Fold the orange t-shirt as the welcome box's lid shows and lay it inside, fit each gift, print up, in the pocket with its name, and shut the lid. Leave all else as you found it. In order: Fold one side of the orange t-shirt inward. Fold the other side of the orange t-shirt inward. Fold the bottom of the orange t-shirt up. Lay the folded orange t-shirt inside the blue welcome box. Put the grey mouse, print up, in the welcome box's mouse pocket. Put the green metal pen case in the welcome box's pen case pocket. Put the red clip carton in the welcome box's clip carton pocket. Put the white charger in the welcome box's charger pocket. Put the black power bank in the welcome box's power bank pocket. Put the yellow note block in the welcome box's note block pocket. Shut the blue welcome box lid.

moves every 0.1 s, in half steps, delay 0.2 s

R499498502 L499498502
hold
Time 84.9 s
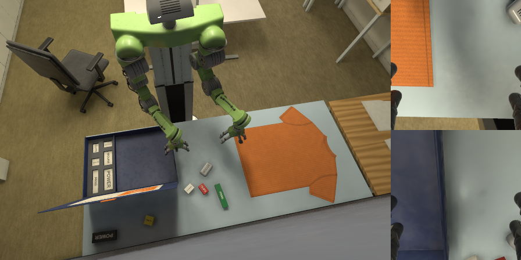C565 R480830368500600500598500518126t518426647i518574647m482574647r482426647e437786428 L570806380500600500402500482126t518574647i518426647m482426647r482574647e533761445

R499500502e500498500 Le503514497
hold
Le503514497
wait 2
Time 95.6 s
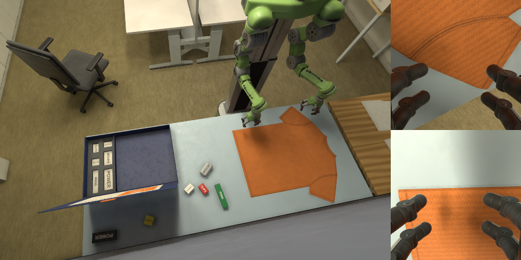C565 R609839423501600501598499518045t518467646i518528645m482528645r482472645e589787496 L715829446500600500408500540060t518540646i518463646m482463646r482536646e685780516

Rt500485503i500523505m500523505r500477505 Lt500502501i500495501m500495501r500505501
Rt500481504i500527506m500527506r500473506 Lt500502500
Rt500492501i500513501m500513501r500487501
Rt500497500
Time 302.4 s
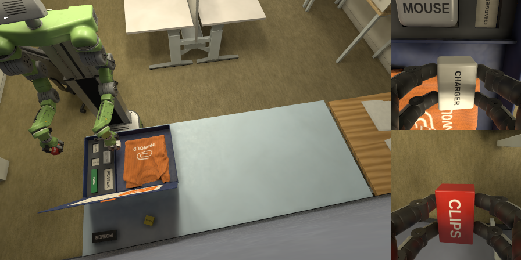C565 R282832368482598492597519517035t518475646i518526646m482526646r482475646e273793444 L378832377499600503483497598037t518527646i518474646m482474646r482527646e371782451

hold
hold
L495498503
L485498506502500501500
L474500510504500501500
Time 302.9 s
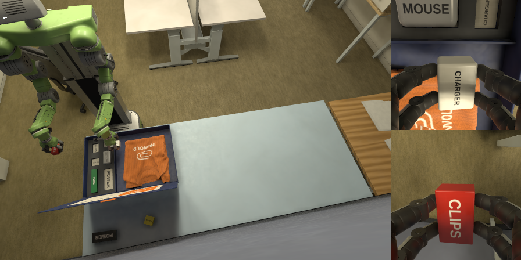C565 R282832368482598492597519517035t518475646i518526646m482526646r482475646e273793444 L378832377499600503483497598037t518527646i518474646m482474646r482527646e371782451

L467502512504500501500
L463504514504500501500
L462506515507500501500
L461506517507498501500
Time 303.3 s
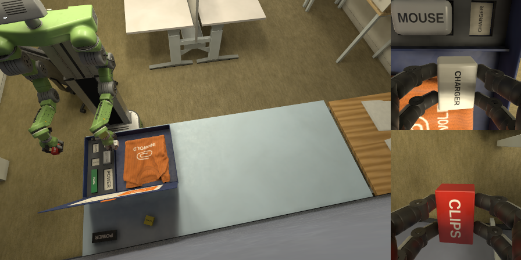C565 R282832368482598492597519517035t518475646i518526646m482526646r482475646e273793444 L372832379499600506483494598037t518527646i518474646m482474646r482527646e370781451

L462508515506498502500
L462510515506500502500
L465512515507500501500
L466514514507500501500
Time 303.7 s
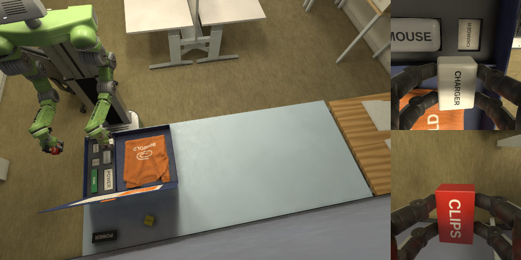C565 R282832368482598492597519517035t518475646i518526646m482526646r482475646e273793444 L364834382498599511482489598037t518527646i518474646m482474646r482527646e368780452

L467518515506500502500
L471520513506500502500
L477522512506500502500
L484518507506500502500
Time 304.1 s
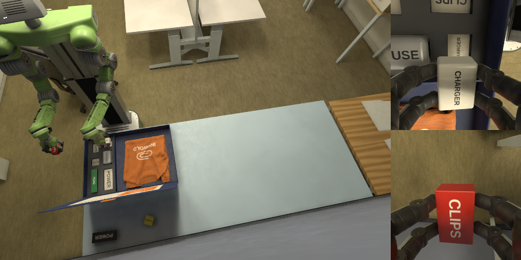C565 R282832368482598492597519517035t518475646i518526646m482526646r482475646e273793444 L357838385498599516482484597037t518527646i518474646m482474646r482527646e368780451

L489514507
L493506505
hold
hold
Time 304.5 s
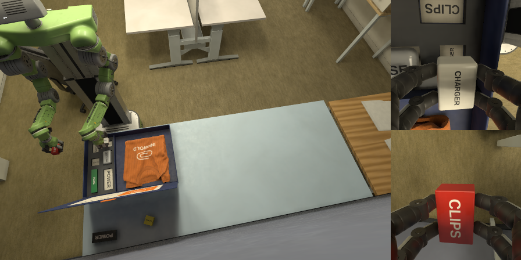C565 R282832368482598492597519517035t518475646i518526646m482526646r482475646e273793444 L354841386497598519482481597037t518527646i518474646m482474646r482527646e367780451

hold
L502502501
L502510504500498500500
L501518506
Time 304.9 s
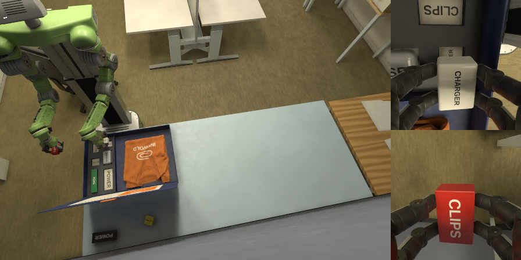C565 R282832368482598492597519517035t518475646i518526646m482526646r482475646e273793444 L354842386497598519482481597037t518527646i518474646m482474646r482527646e367780451

L501522506
L501528506
L501532506
L501530506
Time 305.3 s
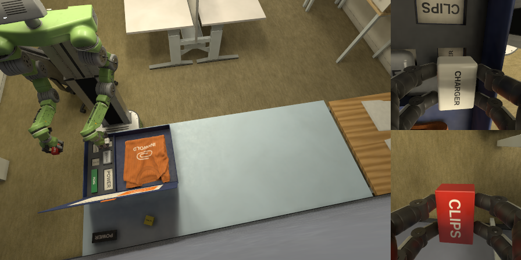C565 R282832368482598492597519517035t518475646i518526646m482526646r482475646e273793444 L354846387496598519482481596037t518527646i518474646m482474646r482527646e367782451

L499526504
L499520504t500489496i500515496m500516496r500483495
L500514503
hold
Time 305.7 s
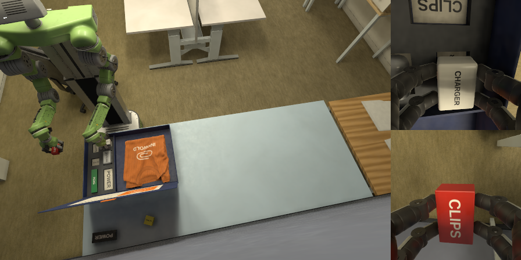C565 R282832368482598492597519517035t518475646i518526646m482526646r482475646e273793444 L354852387497598519482480596037t518527646i518473646m482473646r482527646e367785452

hold
L499498502
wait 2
L499502502
L497504503
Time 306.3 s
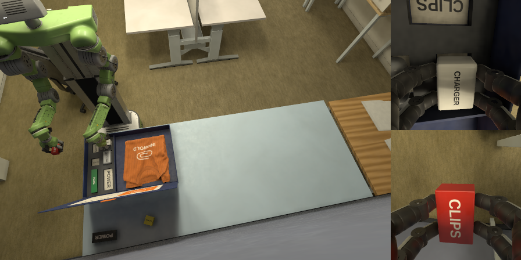C565 R282832368482598492597519517035t518475646i518526646m482526646r482475646e273793444 L354853387497598519482481596037t518526645i518473646m482473647r482526646e367785452

L499504504
L500504503
L500506503
L499506502
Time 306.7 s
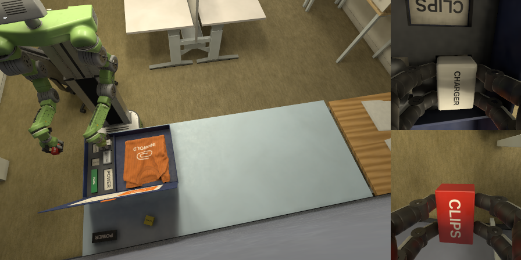C565 R282832368482598492597519517035t518475646i518526646m482526646r482475646e273793444 L354854388497598519482481596037t518526645i518473646m482473647r482526646e367785452

hold
hold
hold
Lt500495499i500508498m500508498r500492498
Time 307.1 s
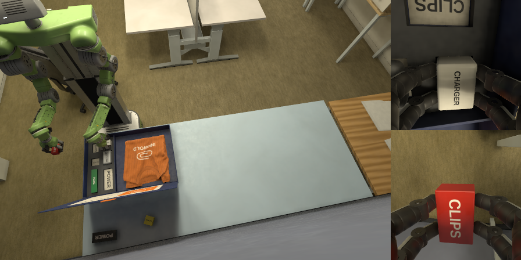C565 R282832368482598492597519517035t518475646i518526646m482526646r482475646e273793444 L354855388497598519482481596037t518526645i518473646m482473647r482526646e367786452

Lt500501500i500501500m500501500r500499500
L502500501i500499500m500499500r500501500
Lt500501500i500498500m500498500r500501500
Li500499500m500499500
L500502500i500498500m500498500
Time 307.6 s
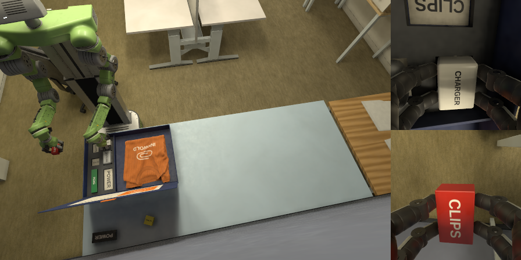C565 R282832368482598492597519517035t518475646i518526646m482526646r482475646e273793443 L354855388497598519482481596041t518529646i518472646m482472646r482529646e367786452

Lt500501499i500497500m500497500r500501499
Lm500496501r500501500
Lt500501500i500495501m500495501r500501500
Lm500495501
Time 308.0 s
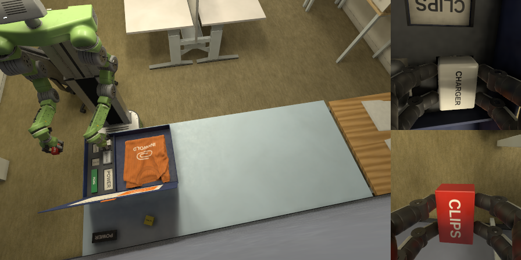C565 R282832368482598492597519517035t518475646i518526646m482526646r482475646e273793443 L354855388497598519482481596042t518530645i518472646m482472646r482530646e367786451

L500500500i500495501m500494501
Lt500499500i500494501m500494501
L500496500m500494501
L501488498i500494501m500494501e500502500
L501478498m500495501e500498497
L501468496e500492497
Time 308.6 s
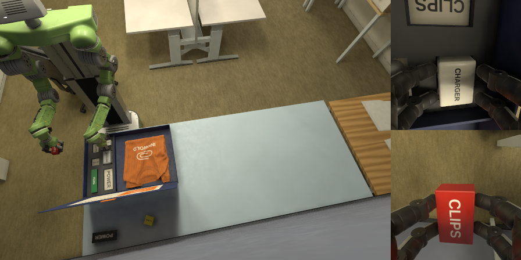C565 R282832368482598492597519517035t518475646i518526646m482526646r482475646e273793443 L354855388497598519482481596044t518530646i518470647m482469647r482530646e367786452

L501458496i500498500
L501452498t500501500i500501499m500501499r500501500
L506448499i500502499m500502499
L510448500t500501501i500502500m500502499
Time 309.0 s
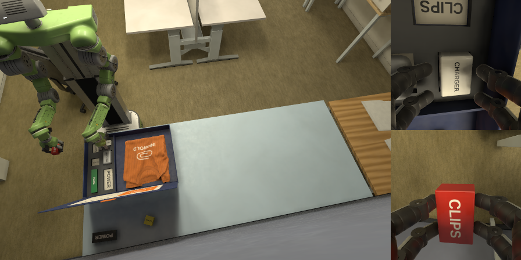C565 R282832367482598492597519517035t518475646i518526646m482526646r482475646e273793444 L354848387497598519482481596048t518530646i518466647m482465647r482531646e367783451

L512452502t500501501
L513458503m500501500
L513464500
L512474502
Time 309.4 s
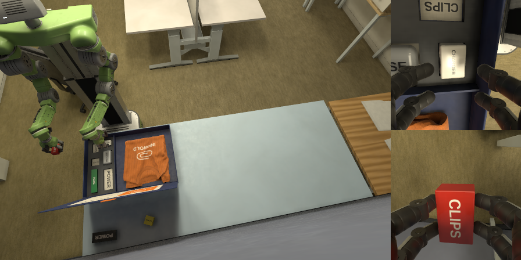C565 R282832368482598492597519517035t518475646i518526646m482526646r482475646e273793444 L356837387497598518482481596047t518531647i518468647m482468646r482531646e368778451

L506484502
hold
hold
hold
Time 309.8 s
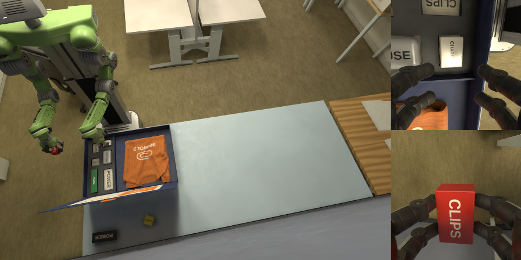C565 R282832368482598492597519517035t518475646i518526646m482526646r482475646e273793444 L358833386496598519482481596047t518532647i518468647m482468646r482531646e368776451

Le500506497
Re501500498 Le500516497
hold
R506498502e500496500 L507498503e502514501
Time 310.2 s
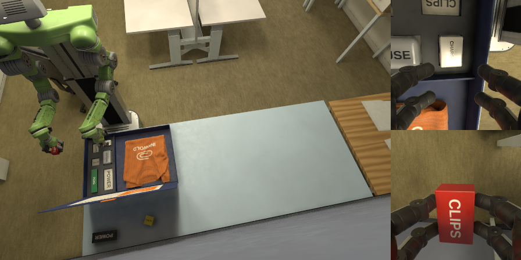C565 R282832368482598492597519517035t518475646i518526646m482526646r482475646e273793444 L358833386496598519482481596047t518532647i518468647m482468646r482531646e368778451

R516498505 L521496506497500500500
R529498508 L537496512496500499500
R540498511 L551496513494500498500
R550500512502500501500 L564494516491500498500
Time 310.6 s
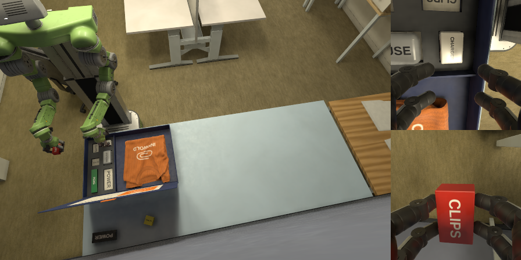C565 R285832368482598492597519517035t518475646i518526646m482526646r482475646e273793443 L362832387497598517482482597047t518532647i518468647m482468646r482531646e368780453

R557500513 L575494519491500498500
R560498512 L580494521491500498500
R558498514501498498500 L580494521490500497500
R556500514 L580494521490500497500
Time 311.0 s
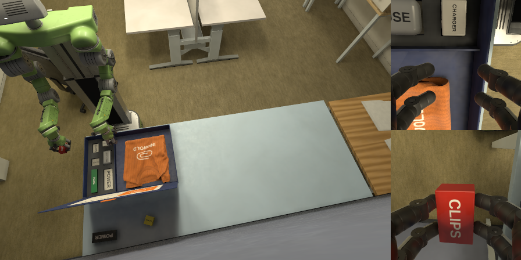C565 R297832371481598493597520517035t518475646i518526646m482526646r482475646e275792441 L376831391497599511481489598047t518532647i518468647m482468646r482531646e370782459

R553500514503500500500 L579496523491500495500
R551500513e516488487 L578498522491500495500
R550500512e514484489 L578498522490500497500
R548498511501498498500e514484489 L578498522
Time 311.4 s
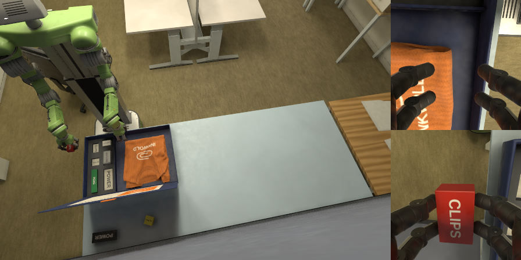C565 R308832373481598494596520517035t518475646i518526646m482526646r482475646e278791438 L393831395499600504481496598047t518532647i518468647m482468646r482531646e369785463

R499500502501500498500 L502500504501498498500
hold
hold
L500498503
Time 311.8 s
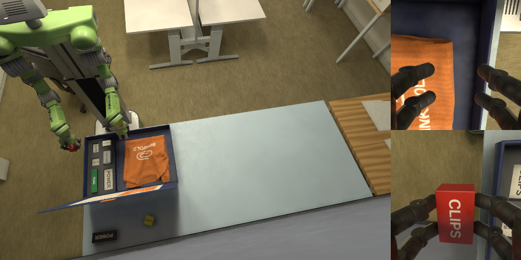C565 R309833373481598495597520517035t518475646i518526646m482526646r482475646e278791438 L393831395499600504482496598047t518532647i518468647m482468646r482531646e369785463

hold
L499500502500500500500
hold
hold
hold
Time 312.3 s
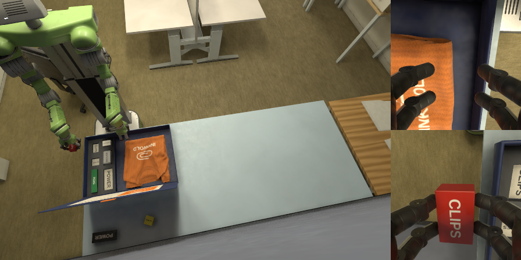C565 R309833373481598495597519517035t518475646i518526646m482526646r482475646e278791438 L393831395499600504482496598047t518532647i518468647m482468646r482531646e369785463

Re499498502 L500500503e499496502
R499500502e498492506 Le499492504
Re498488506 Le498488506
Re499490504 Le499488504
Re500500500 L499500502500500500500e500502500
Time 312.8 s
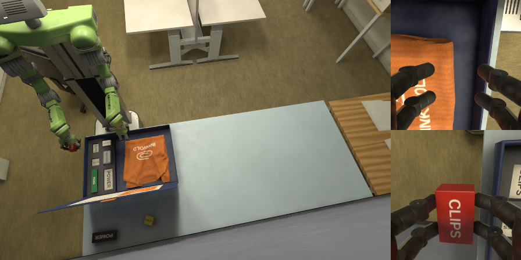C565 R308833373481598495597520517035t518475646i518526646m482526646r482475646e278789438 L393830394499600503482496598047t518532647i518468647m482468646r482531646e369783464

hold
hold
hold
hold
